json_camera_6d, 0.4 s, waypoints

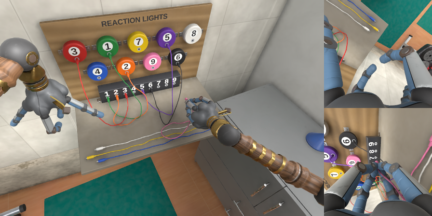R 139 -22 959, -38 -44 81, -58 80 16, 1, tips 0 -10 179, 10 1 180, 0 10 180, -11 1 179. L -364 48 706, -4 64 77, 16 76 -63, 20, tips 0 20 162, 143 0 160, 0 -20 162, -146 0 158. Base. Camera 821, 4 -64 -77
{"right": {"position": [0.139, -0.022, 0.959], "rotation": [0.722, 0.410, 0.558, -0.577, 0.801, 0.158], "gripper": 0.001, "thumb": [0.000, -0.010, 0.179], "index": [0.010, 0.001, 0.180], "middle": [0.000, 0.010, 0.180], "ring": [-0.011, 0.001, 0.179]}, "left": {"position": [-0.364, 0.048, 0.706], "rotation": [0.986, -0.098, 0.132, 0.160, 0.763, -0.627], "gripper": 0.020, "thumb": [0.000, 0.020, 0.162], "index": [0.143, 0.000, 0.160], "middle": [0.000, -0.020, 0.162], "ring": [-0.146, 0.000, 0.158]}, "base": [0.000, 0.000, 0.000]}

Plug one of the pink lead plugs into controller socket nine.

{"right": {"position": [0.140, -0.057, 1.024], "rotation": [0.715, 0.435, 0.547, -0.617, 0.761, 0.200], "gripper": 0.000, "thumb": [0.000, -0.002, 0.175], "index": [-0.002, 0.000, 0.173], "middle": [0.000, -0.003, 0.173], "ring": [0.001, 0.000, 0.173]}, "left": {"position": [-0.364, 0.048, 0.707], "rotation": [0.986, -0.098, 0.133, 0.160, 0.762, -0.627], "gripper": 0.020, "thumb": [0.000, 0.020, 0.163], "index": [0.147, 0.000, 0.157], "middle": [0.000, -0.019, 0.163], "ring": [-0.146, 0.000, 0.158]}, "base": [0.000, 0.000, 0.000]}
